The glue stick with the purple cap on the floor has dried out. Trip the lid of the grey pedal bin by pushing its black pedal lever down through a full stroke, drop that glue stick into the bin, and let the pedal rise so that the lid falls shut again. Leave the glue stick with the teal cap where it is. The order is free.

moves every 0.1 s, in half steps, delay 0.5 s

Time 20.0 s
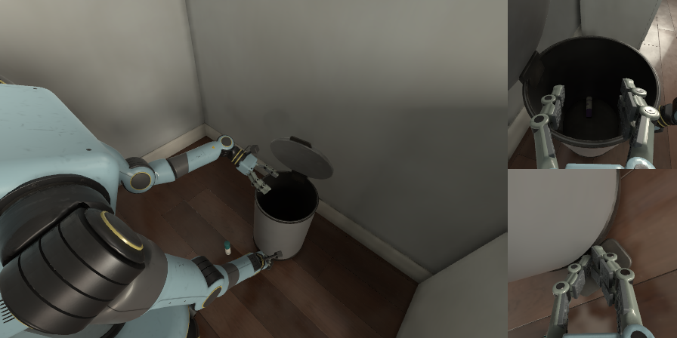C547 R516764359530585543534533412000e470649301 L518677400579545458453501412070e411639375

L412448463493522476500
R496496500 L431460468495518482500
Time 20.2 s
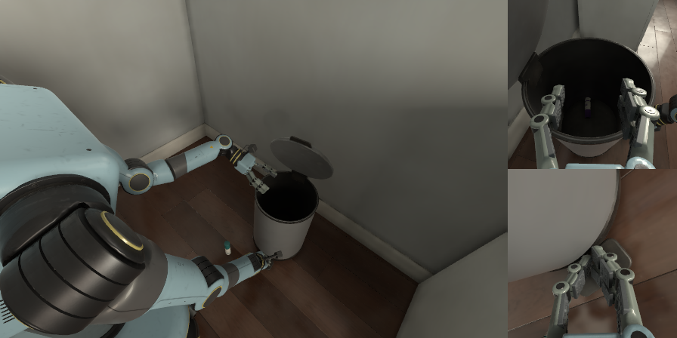C547 R516764359530585543534533412000e470649301 L514674399579541455450501413070e408641375

R497486502503498501500 L449472476495512487500
R497478502505498501500 L473482485
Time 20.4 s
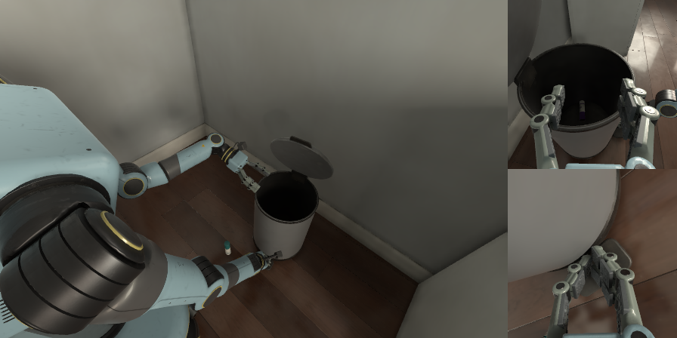C547 R516764359530585543533533412000e470649301 L504669396579534448444503417070e401645372

R499474503505498501500
R498474501 L499498498
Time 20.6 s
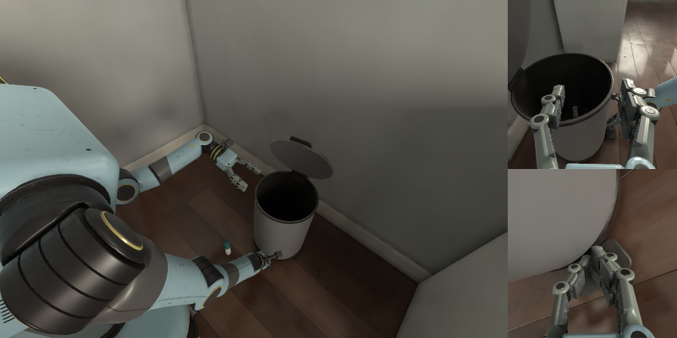C547 R516764359530585543533533412000e470649301 L495663392577526442439506421070e395648370

R499474498503498501500
R496472493
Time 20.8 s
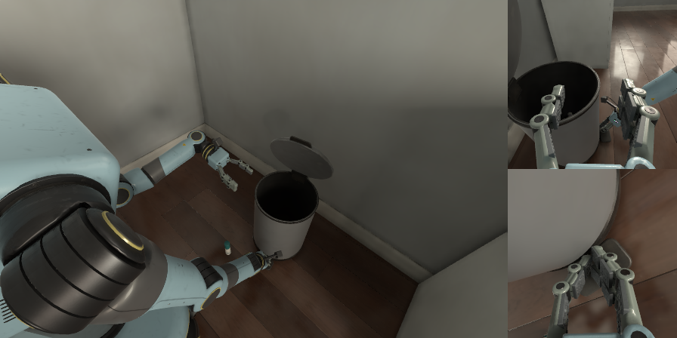C547 R516763359529585544534534412000e468650299 L490660390576522439436508424070e391649368

R496470489503498501500
R491466480
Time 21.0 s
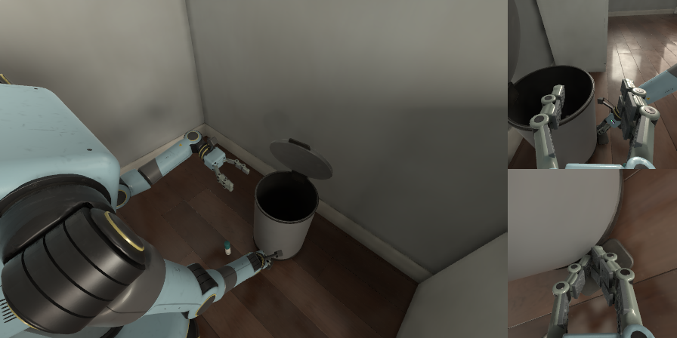C547 R516760360528584546534536413000e465651296 L489659389576521438435508424070e390649368

R486462471503498501500
R482464469
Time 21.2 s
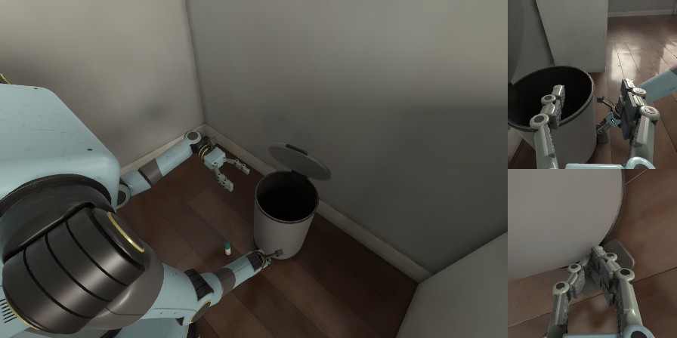C547 R516757360528584546535536413000e463652293 L489659389575520438435508424070e390649368

R484470477503498501500 L499500498
R490484487
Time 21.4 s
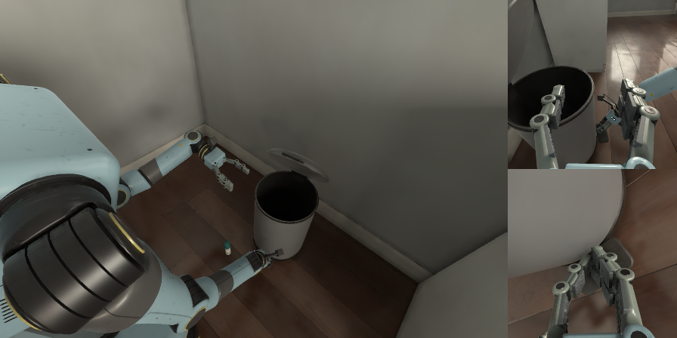C547 R515754358527584547535537414000e460653289 L489659389575520438435508424070e390649368

hold
hold
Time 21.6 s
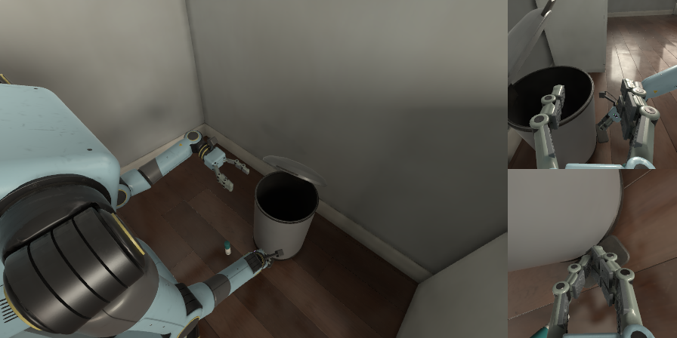C547 R514750356527584548535537414000e456653284 L489659389575520437435508424070e390649368

hold
R499474489501500502540
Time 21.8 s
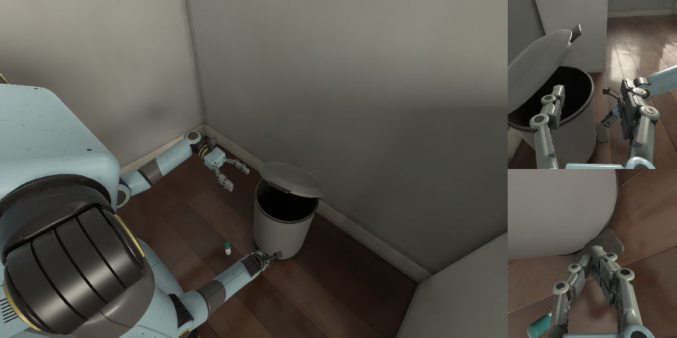C547 R513747353527583548536538415000e453653279 L489659389575520437435508424070e390649368

R493446476503500501540
R487422466503500501540
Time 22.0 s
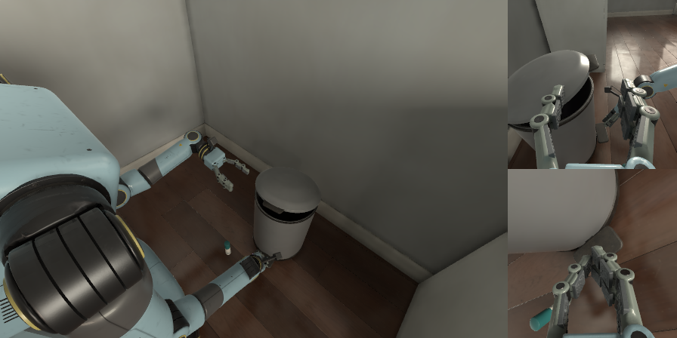C547 R512746352526583549536539415000e452653278 L488659389575520438435508424070e390649368

R481412463504498502540
R480420470504498502540
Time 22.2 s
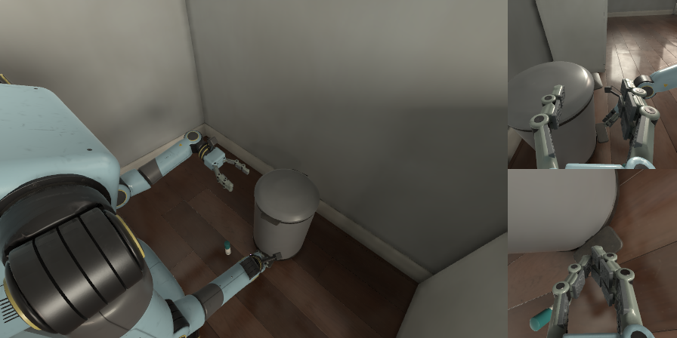C547 R512746353526583549536539415000e452653278 L488659389575520438435508424070e390649368

R483440478501498502536
R490468490
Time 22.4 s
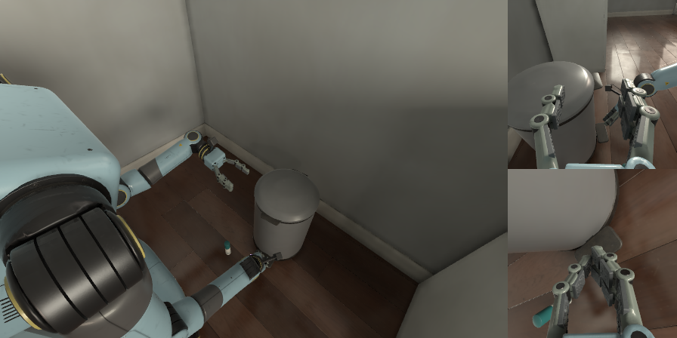C547 R512741350526583549536539415008e450653273 L489659389575520437435508424070e390649368

hold
hold
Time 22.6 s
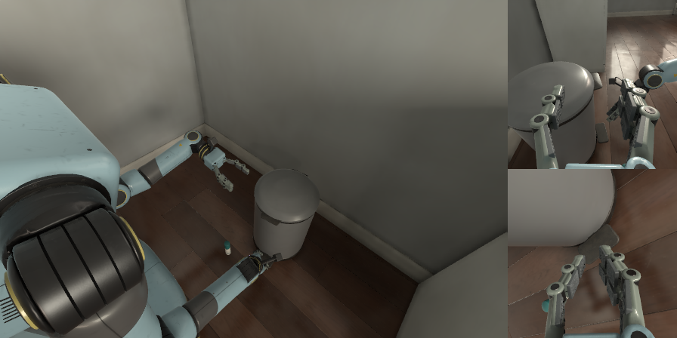C547 R510732347525583550536540416034e446652266 L488659389575520437435508424070e390649368

hold
hold
